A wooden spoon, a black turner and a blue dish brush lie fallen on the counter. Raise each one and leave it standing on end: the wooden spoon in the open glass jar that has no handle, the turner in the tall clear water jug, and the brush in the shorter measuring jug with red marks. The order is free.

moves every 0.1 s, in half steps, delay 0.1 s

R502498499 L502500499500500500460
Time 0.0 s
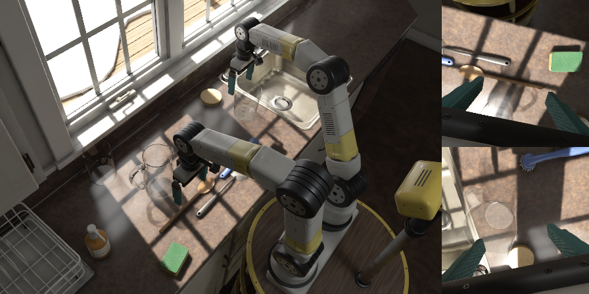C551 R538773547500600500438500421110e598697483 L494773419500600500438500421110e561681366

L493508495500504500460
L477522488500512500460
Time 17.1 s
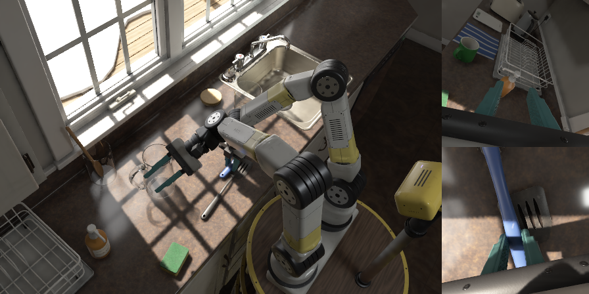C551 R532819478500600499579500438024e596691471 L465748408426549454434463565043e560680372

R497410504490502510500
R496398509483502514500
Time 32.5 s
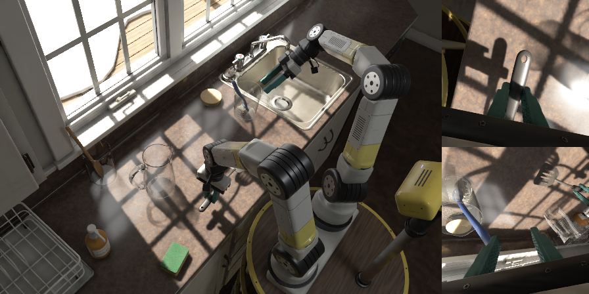C551 R558755528435573479506478403055e632683462 L512806433496600497416498554023e553682378

L473398506486508517500
L471398505486508517500
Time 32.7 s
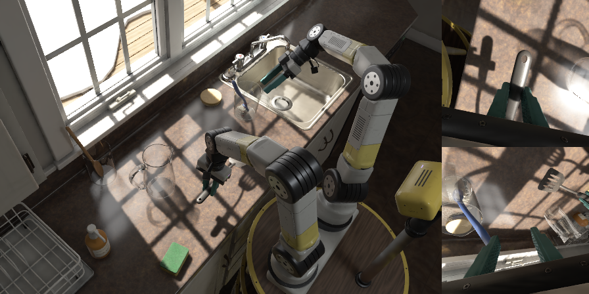C551 R558755528435573479506478403055e632683462 L509794434491599492418497557023e557681376

L468400504486508517500
L463400504485508518500
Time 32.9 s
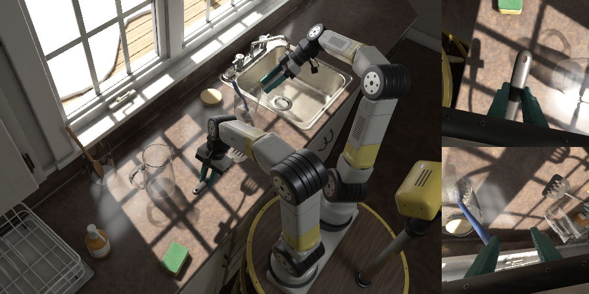C551 R558755528435573479506478403055e632683462 L506783435484598487420494560023e559681374

L461402504485508518500
L455402502485510518500
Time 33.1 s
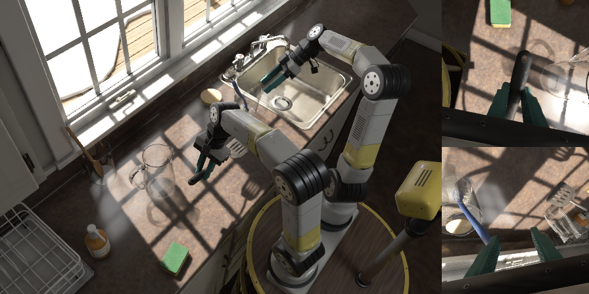C551 R558755528435573480506478403055e632683462 L502771436477596482423493563023e559681374

L452404499485510518500
L449406499486508519500
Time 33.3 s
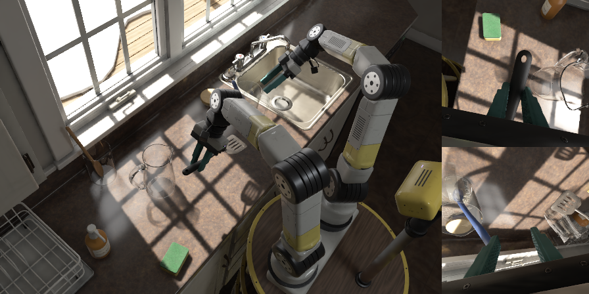C551 R558755528435573480506478403055e632683462 L497760436470593478426492566023e559681375

L444406499486508519500
L440408499486510519500
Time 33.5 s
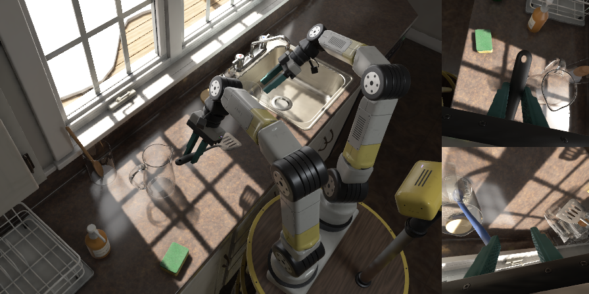C551 R558755528435573480506478403055e632683462 L491750436463589474428490569023e559681377

L435412498486510519500
L434412496484510520500
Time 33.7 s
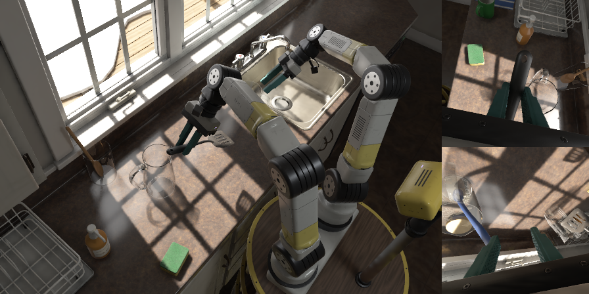C551 R558755528435573480506478403055e632683462 L484739437456584470432490572023e557681379

L432414497482510521500
L430414498483512523500
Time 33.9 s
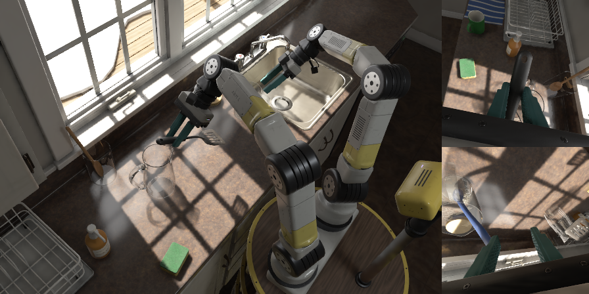C551 R558755528435573480506478403055e632683462 L477730436448579467435489576023e555682382

L428414499481512524500
L429414500480512525500
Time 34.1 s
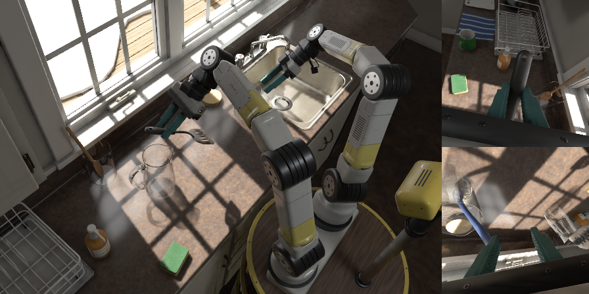C551 R558755528435573480506478403055e632683462 L469720436441572464440490579023e553683385

L434420505481514527500
L443428509479514528500
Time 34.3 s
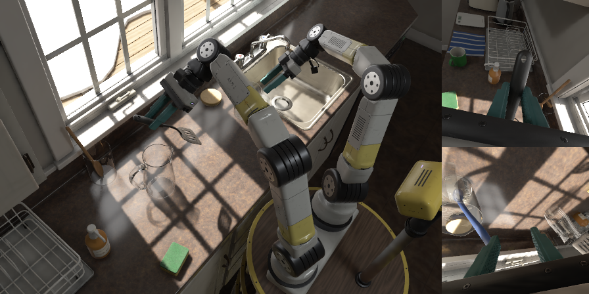C551 R558755528435573480506478403055e632683462 L460710437433563461444491582023e551684389

L458442514479514528500
L471462521479514528500
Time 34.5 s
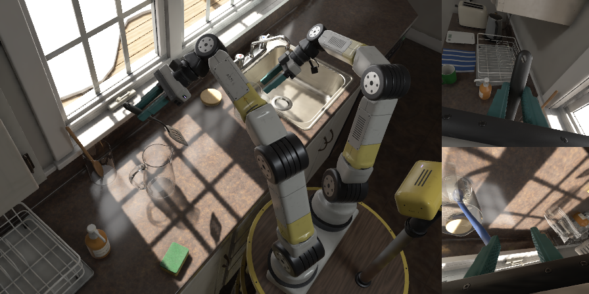C551 R558755528435573480506478403055e632683462 L454702438425553461449492586023e550685391

L487486526478514526500
L497508527480514525500
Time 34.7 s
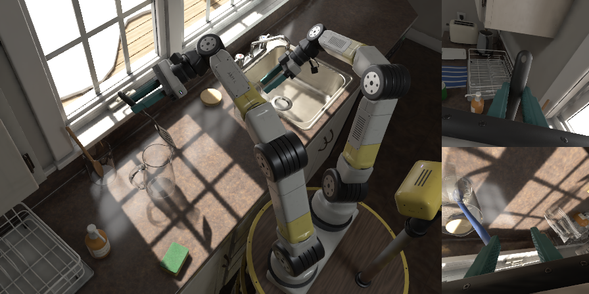C551 R558755528435573480506478403055e632683462 L450698440418541461455495589023e550685392

L500518521486512519500
L500520512491508512500
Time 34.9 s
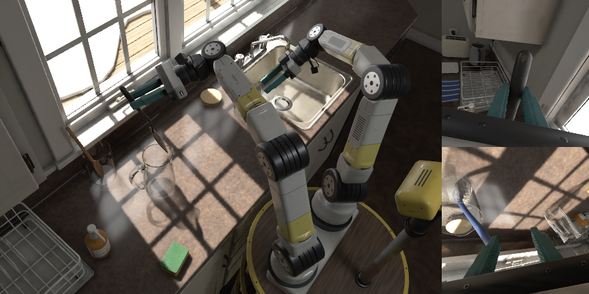C551 R558755528435573479506478403055e632683462 L450699444412530462460498592023e551685392

hold
L502504499
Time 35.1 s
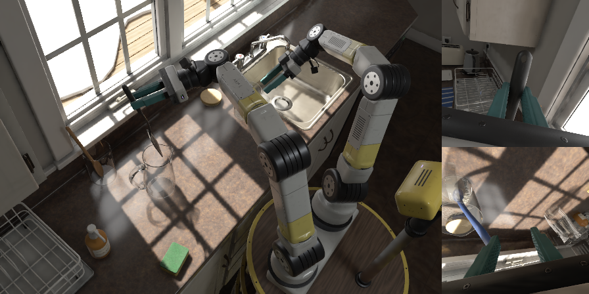C551 R558755528435573479506478403055e632683462 L449701446410523464463500593023e552684392

hold
L501500497500500500500
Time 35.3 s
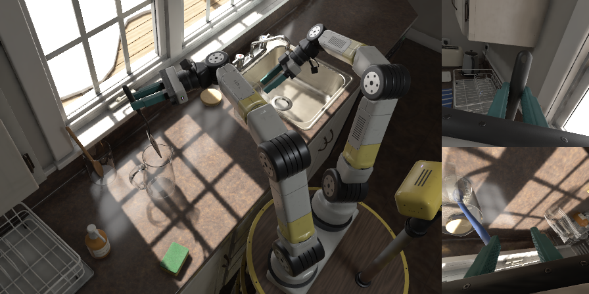C551 R558755528435573479506478403055e632683462 L449701446410523464463500593023e552684392

L500504496
L502526495
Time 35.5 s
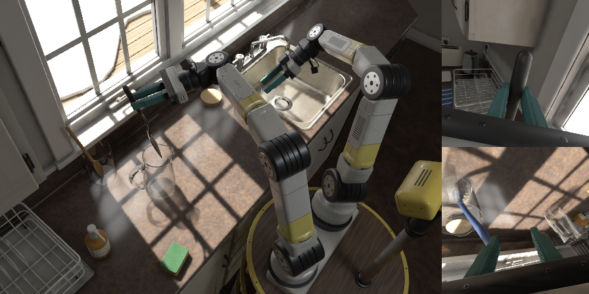C551 R558755528435573479506478403055e632683462 L449701446410523464463500593023e552684392

L503552494498498501500
L502574495
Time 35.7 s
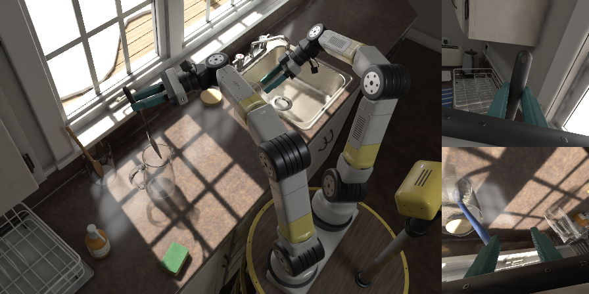C551 R558755528435573479506478403055e632683462 L449704446409523464463500593023e552684392

L500588496
L502592495502500499500
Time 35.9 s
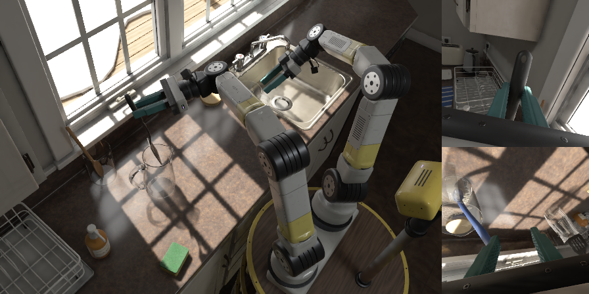C551 R558755528435573479506478403055e632683462 L450712446410522463463501593023e551685392

L503592496
L501594497
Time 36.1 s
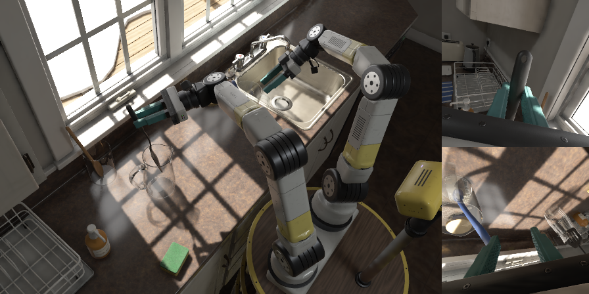C551 R558755528435573479506478403055e632683462 L450723445410522464463500593023e550685394

L501594497
L501592497
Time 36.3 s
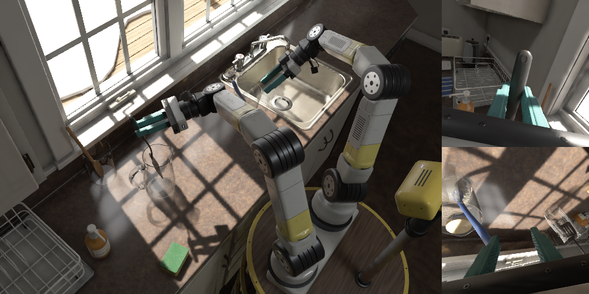C551 R558755528435573479506478403055e632683462 L450734445410522464463500593023e548687396

L501586497
L501572497
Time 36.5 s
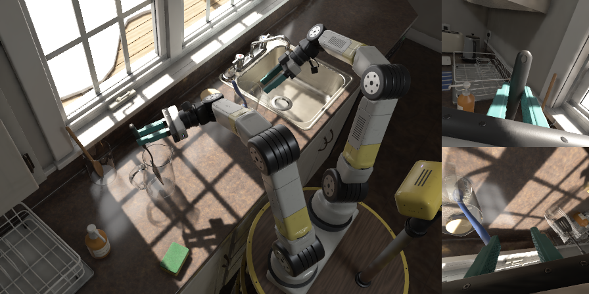C551 R558755528435573480506478403055e632683462 L449744445410522464463500593023e546688400

L501554497
L503534496
